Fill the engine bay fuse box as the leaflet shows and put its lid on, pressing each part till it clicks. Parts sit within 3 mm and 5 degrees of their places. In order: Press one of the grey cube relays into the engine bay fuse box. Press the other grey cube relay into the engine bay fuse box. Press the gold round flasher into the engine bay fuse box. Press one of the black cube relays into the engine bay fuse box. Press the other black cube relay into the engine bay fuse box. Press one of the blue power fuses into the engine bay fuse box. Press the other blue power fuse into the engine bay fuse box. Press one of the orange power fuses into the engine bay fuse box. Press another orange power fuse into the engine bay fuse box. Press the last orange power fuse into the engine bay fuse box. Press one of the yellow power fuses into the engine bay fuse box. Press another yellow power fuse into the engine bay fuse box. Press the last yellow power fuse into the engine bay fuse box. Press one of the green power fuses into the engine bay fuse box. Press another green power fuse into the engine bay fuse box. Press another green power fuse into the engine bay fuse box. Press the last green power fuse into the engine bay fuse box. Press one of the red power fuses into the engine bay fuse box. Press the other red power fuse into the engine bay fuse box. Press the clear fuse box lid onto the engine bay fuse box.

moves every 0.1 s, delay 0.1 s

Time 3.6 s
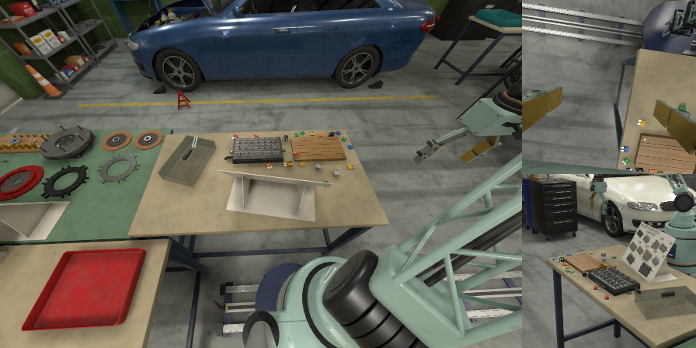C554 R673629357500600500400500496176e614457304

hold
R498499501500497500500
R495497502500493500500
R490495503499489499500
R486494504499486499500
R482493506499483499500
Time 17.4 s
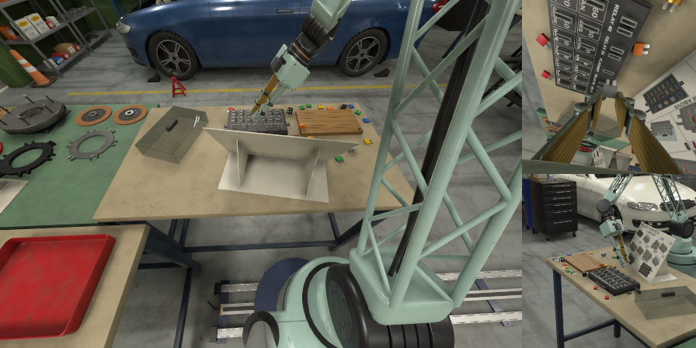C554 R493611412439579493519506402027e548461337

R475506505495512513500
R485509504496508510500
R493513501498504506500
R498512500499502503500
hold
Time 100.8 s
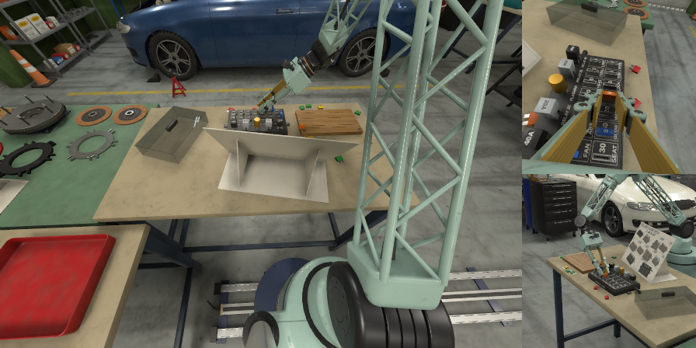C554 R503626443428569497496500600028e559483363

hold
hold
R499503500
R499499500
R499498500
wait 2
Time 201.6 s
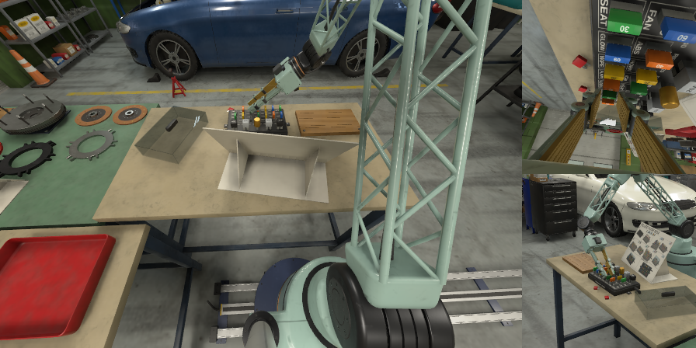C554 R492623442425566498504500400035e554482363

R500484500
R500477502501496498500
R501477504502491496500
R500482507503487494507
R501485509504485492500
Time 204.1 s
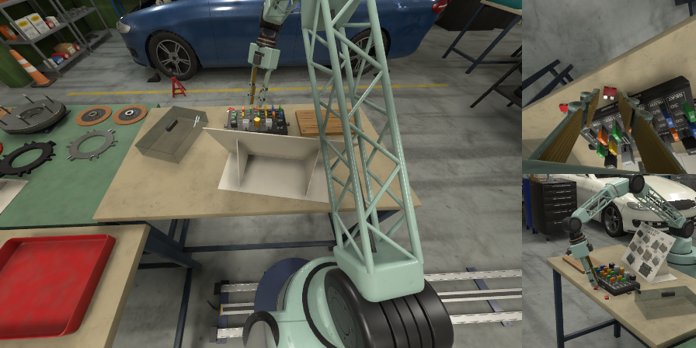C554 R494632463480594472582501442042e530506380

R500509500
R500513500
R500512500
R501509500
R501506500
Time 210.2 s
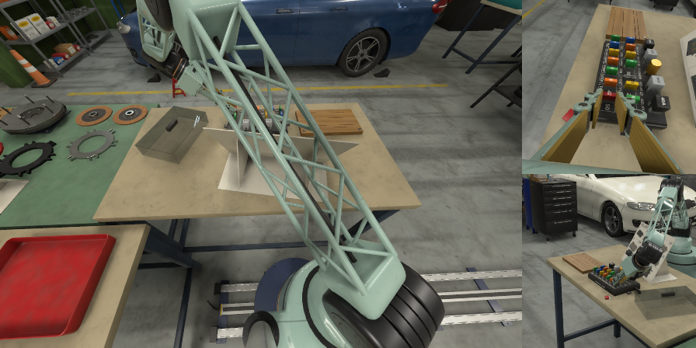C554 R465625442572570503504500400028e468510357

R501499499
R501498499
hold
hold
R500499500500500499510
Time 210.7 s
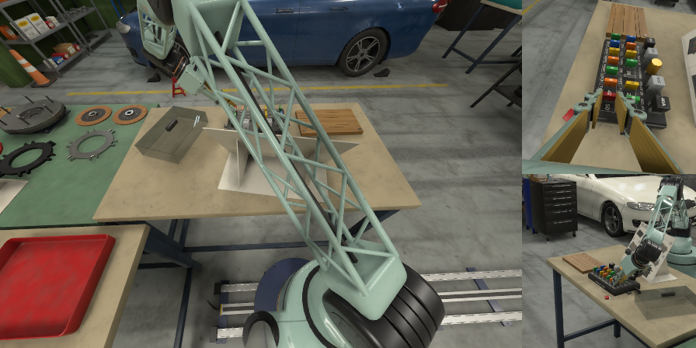C554 R465625441570571503504500400028e469508356

R500499500500500499507
hold
hold
R500498500
R500490500499499501500
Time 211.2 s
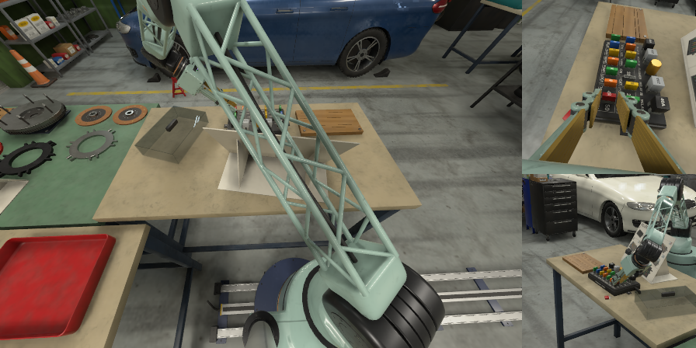C554 R465624441571571503504500400035e469509356

R500481501499498502500
R500481503497494505500
R499487505494490509507
R500491507493487511500
R499494510493487512500
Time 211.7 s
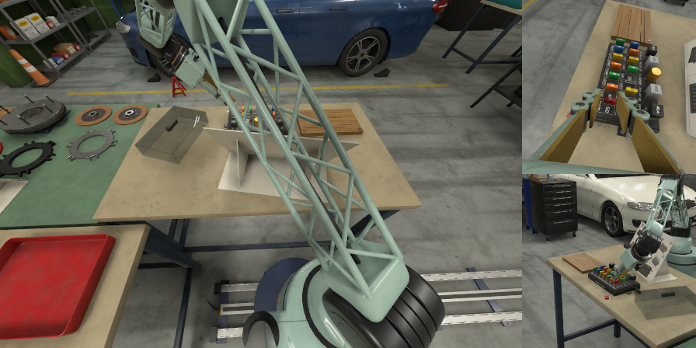C554 R465617443564577506515495401036e475499352

R498496511492487512500
R498498513492487512500
R499500514493486513500
R498502515493486513500
R499504515493487513500
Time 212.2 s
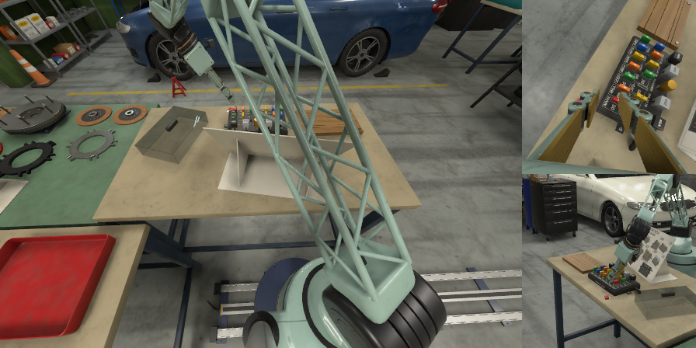C554 R464616449545589507541487410042e485492353

R498506516493487513500
R499508515493487513500
R498509515493486513500
R499511515493487512500
R498512515493487512500
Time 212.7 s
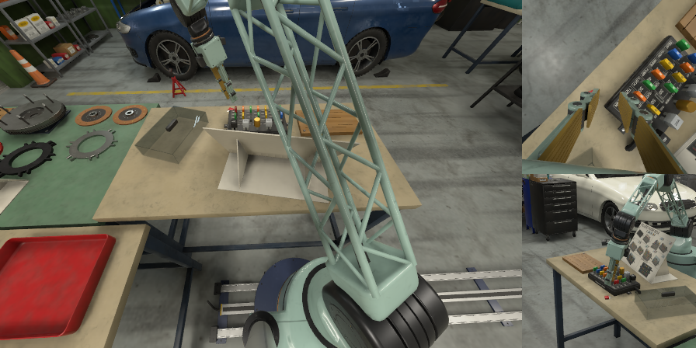C554 R463619457524597503565486425042e494493359

R498514515492487513500
R499515513492487513500
R500516512493487513500
R499515510493487513500
R499515507493488512500
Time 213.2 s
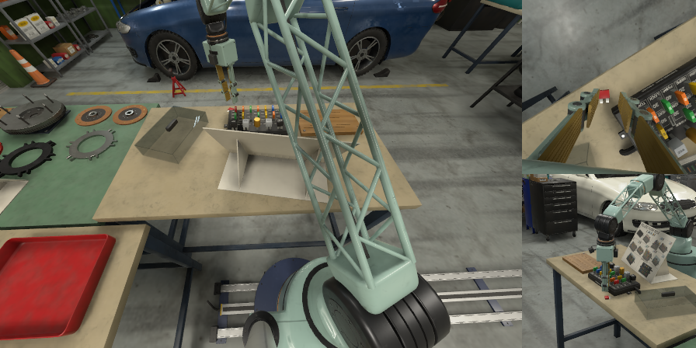C554 R462626464504600493583492444042e502502370

R499514506494490510500
R500510503496493507500
R500507502498495505500
R500504500499498503500
hold
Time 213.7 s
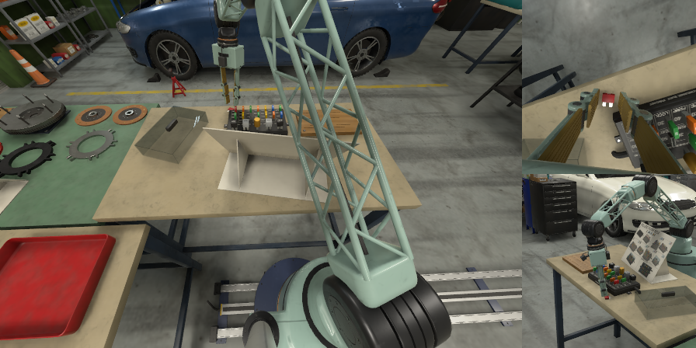C554 R462632466493599484591500458042e506508376

hold
hold
R500506500
R500512500
R500514500
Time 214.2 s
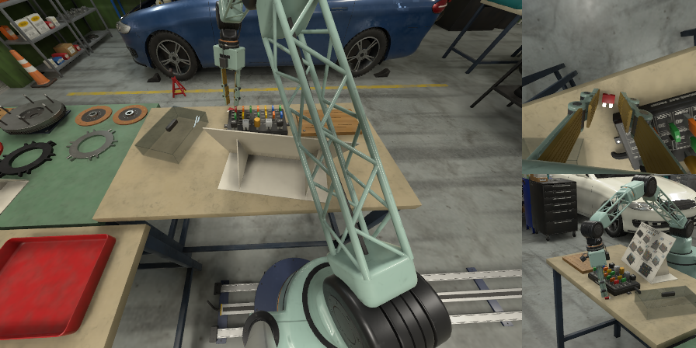C554 R462634466493598484591500458042e506509376

R500511500
R500507500
R500505500
hold
R500501500500500500490
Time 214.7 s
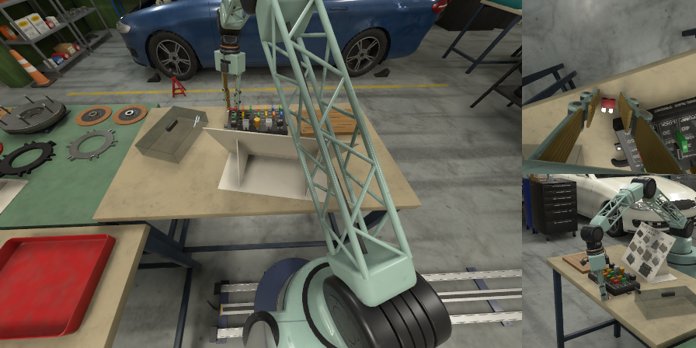C554 R462638466493598484591500457042e505510377

R500501500500500500490
R500501500500500500490
R499501500500500501490
hold
hold
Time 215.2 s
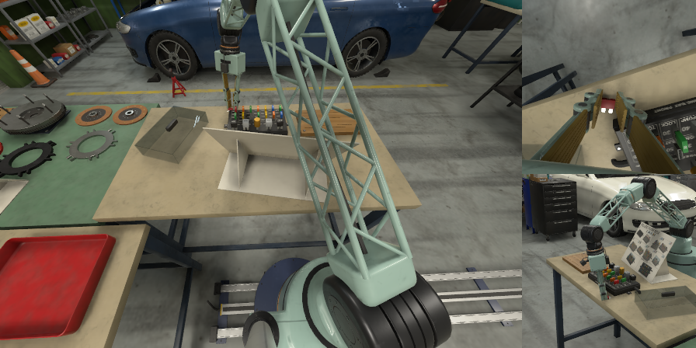C554 R462638466492598484590501457029e505510377

R500499500
R501492500500501498500
R502483498501504497500
R504476495502508494500
R506475492503511491500
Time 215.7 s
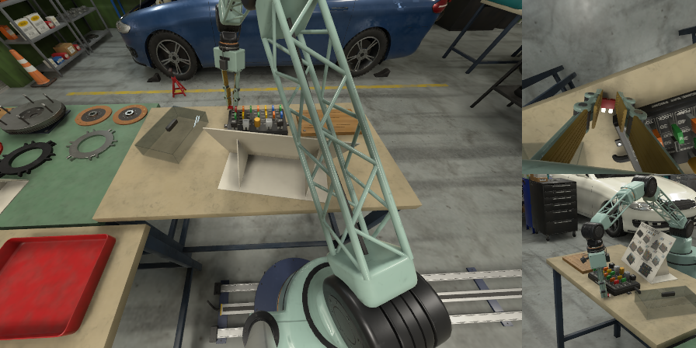C554 R463632466495599486588498452028e505506374

R508476489504513489500
R510476486504513488500
R512477484504513488500
R513479483504514488500
R514481481504514487500
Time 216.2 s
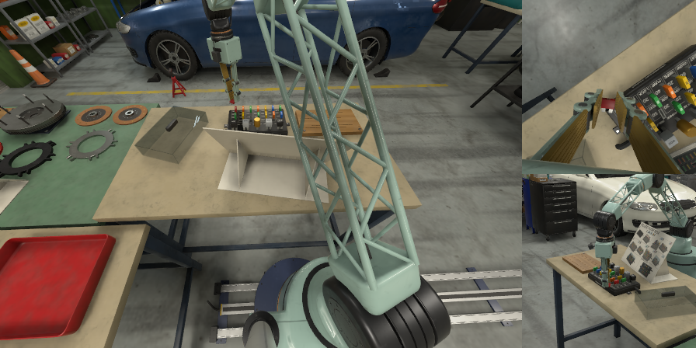C554 R468620458511599493572488431028e503493363

R515481481505514487500
R515484480505513487500
R516485480505513487500
R515489479505513487500
R515489479505513486500
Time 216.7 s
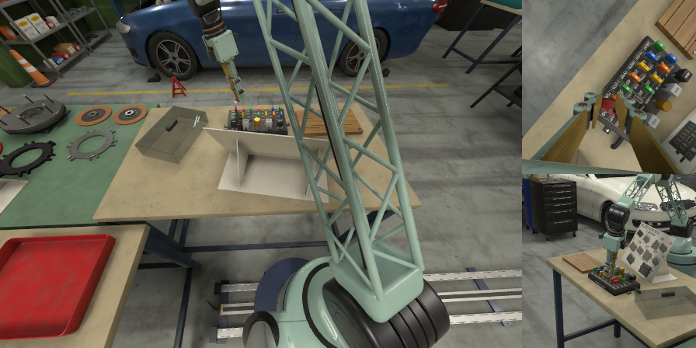C554 R476612447529596499549484415028e500483352

R516492480505513486500
R515495480506512486500
R515498481506512486500
R514500482507512486500
R513504483507511485500
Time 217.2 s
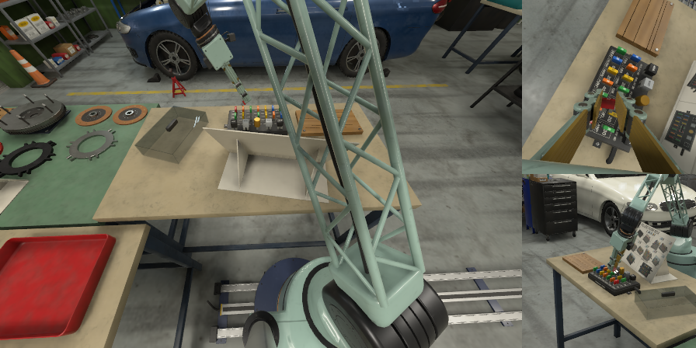C554 R484609437550587501526487404028e494481346

R511505484507510485500
R509509487507509485500
R509510489508509485500
R507512492508508486500
R504512494506506489500
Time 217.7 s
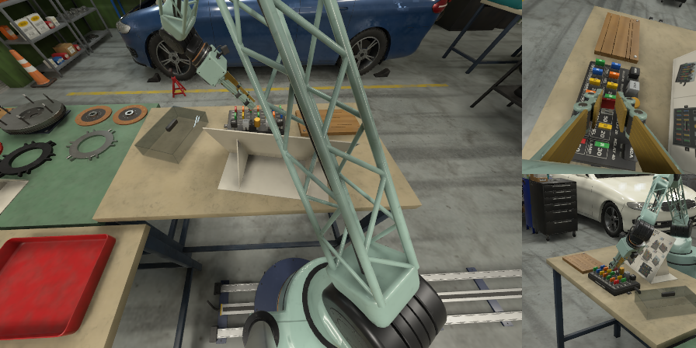C554 R489613431569572503507497400028e485487347

R502514497504503493500
R501514498
R500509500
hold
hold
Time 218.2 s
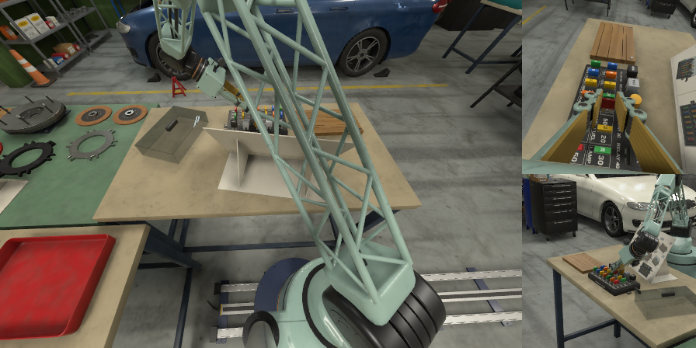C554 R489618430574567504504500400028e481491349

hold
R501503500
R501507500
R500508500
R499506499
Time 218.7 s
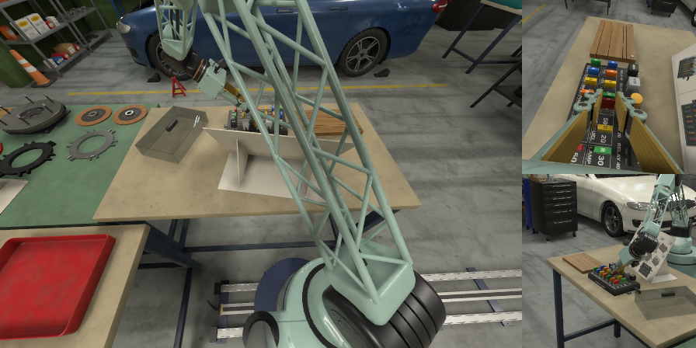C554 R490621430574567503504500400028e481492350

R497503499
R494501500
R492500500
R490500500
R490501500
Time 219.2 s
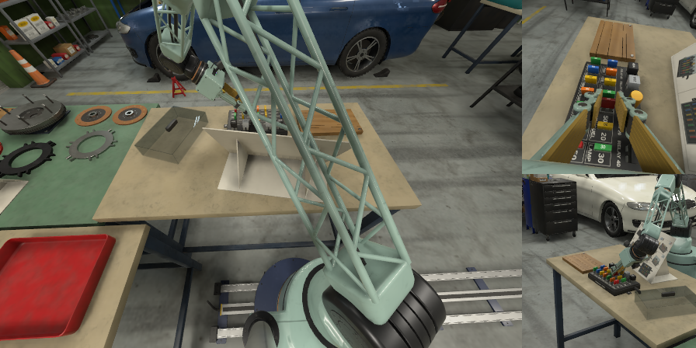C554 R488621430575566503504500400028e479494350

R490501500500500502490
R493502500
R496503500
R498505500
R499507500
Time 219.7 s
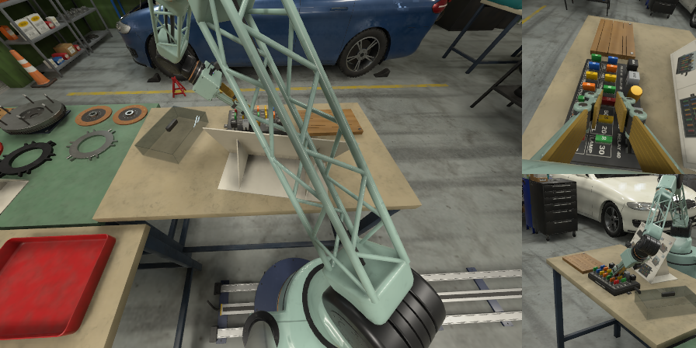C554 R485622430574567503504500400028e478494350

R500510500
R500513500
hold
R500508500
hold
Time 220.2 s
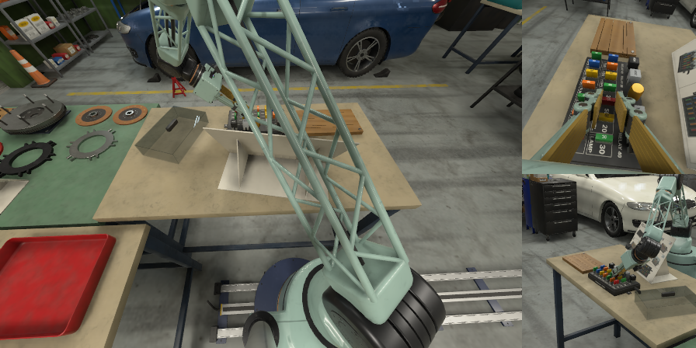C554 R485623430575566503504500400028e477496351

hold
R500503500
R500499500
R500498500
R500498500
hold
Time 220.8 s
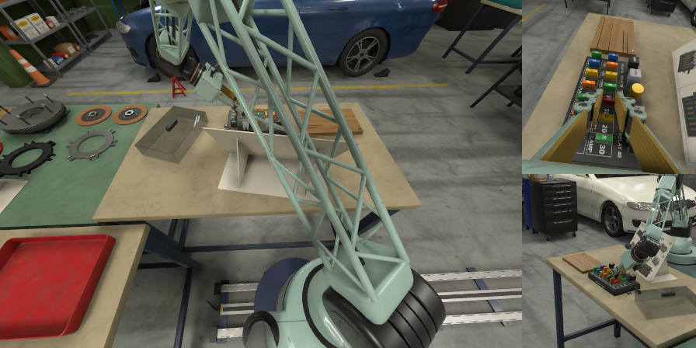C554 R486623430574568503504500400028e478494350

hold
R500498500500500500510
R500498500500500500508
hold
hold
R499495500
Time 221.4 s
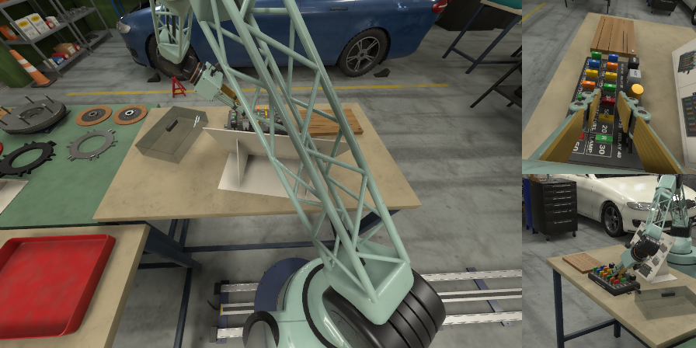C554 R486623430573568503504500400037e478494350

R499486500499499500500
R495482498498496502500
R489486497496491505500
R481491495494488507503
R474493494494487509500
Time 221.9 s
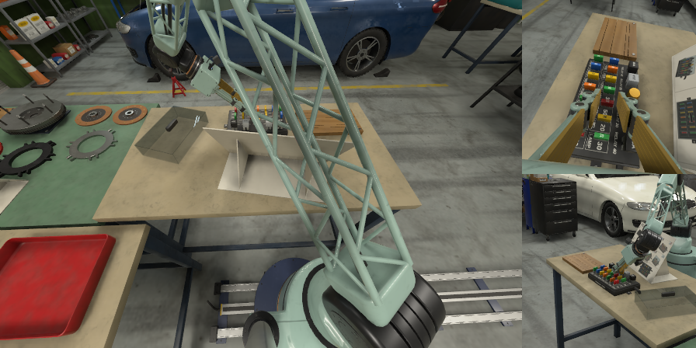C554 R482616429570571507513496401036e480487344

R469493492493486509500
R466492491493485509500
R462494490493486510500
R459494489493486510500
R456494489493486510500
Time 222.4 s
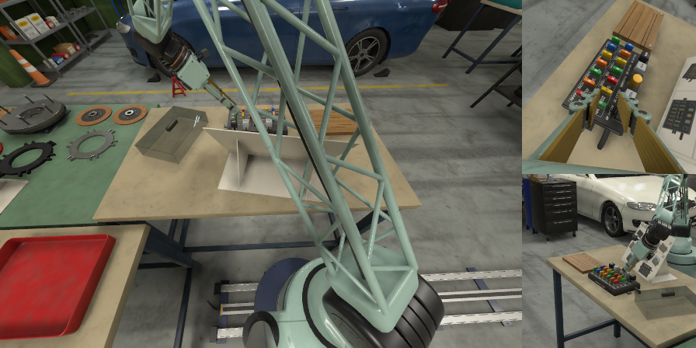C554 R464613424556582514539488409039e480479335

R454495489493486510500
R453495488493486510500
R453496488493486511500
R452497488493486511500
R453498488493486511500
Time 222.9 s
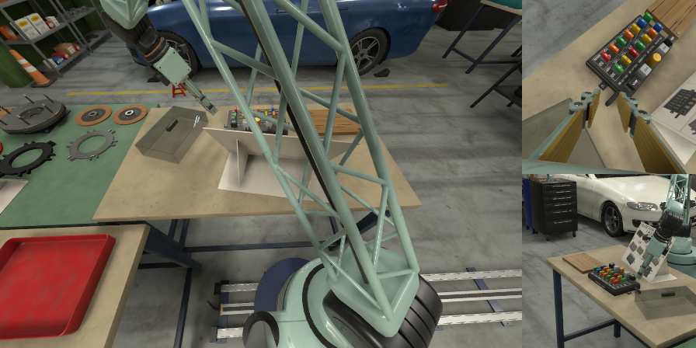C554 R443610419540590515561486422039e478477329

R454499488492486510500
R455499489492486510500
R456500490492486511500
R460501490493486511500
R465502491493486511500
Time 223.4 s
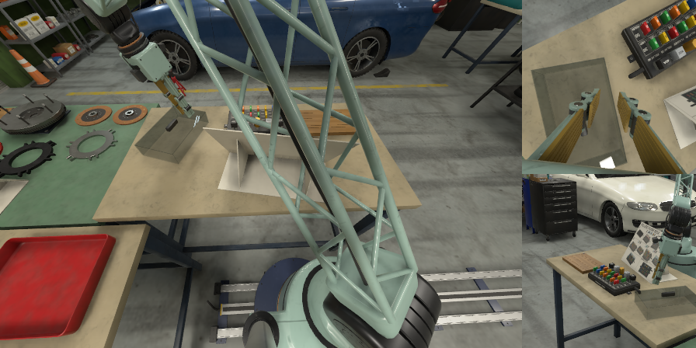C554 R416609412520597511583489445039e474478326

R468503492493486511500
R474503494493487510500
R480503495493489509500
R487504497495491508500
R492503499496494506500
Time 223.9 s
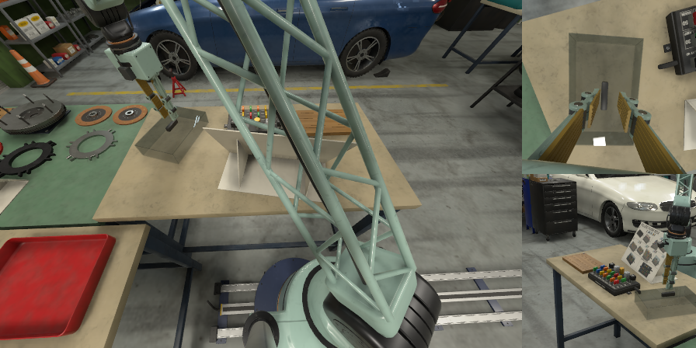C554 R402611408505600502594496467039e474479329

R496501499498496504500
hold
hold
hold
hold
